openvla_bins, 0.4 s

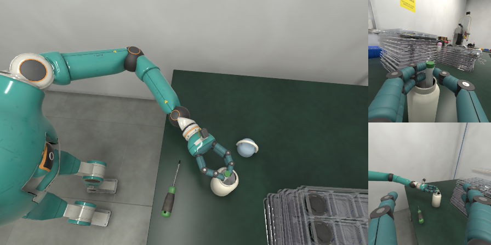R -118 301 332, 52 -72 46, 85 40 -33, 126, tips 0 -75 146, 12 74 147, -12 74 147. L 119 151 631, 58 73 -37, -82 49 -30, 10, tips 0 14 144, 12 -13 146, -12 -13 146. Camera 1537, 2 -46 -89

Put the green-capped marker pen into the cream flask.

128 128 128 128 128 128 255 128 128 128 128 128 128 128 128 128 128 128 128 128 128 128 24 128 152 141 128 109 137 128 108 137
